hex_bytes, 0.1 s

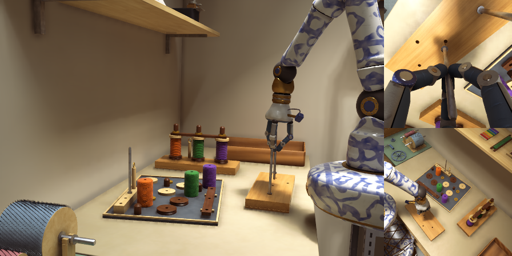R 285 244 1275, -6 100 1, -100 -6 0, 3, tips 0 -10 146, 8 4 146, -8 5 145. Base. Camera 1189, 0 14 99, 100 -2 0

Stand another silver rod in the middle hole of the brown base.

8017FE8177F3807800FF1800800800800800800800800800800800800
